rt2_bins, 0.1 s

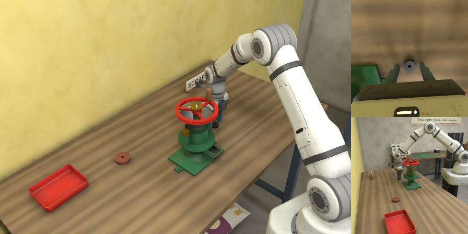R 16 -598 843, 0 1 -100, -94 -34 0, 55. Base. Camera 644 321 1709, -35 -72 -60, -88 46 -3

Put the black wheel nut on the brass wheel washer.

0 128 128 127 128 128 128 129 128 128 128
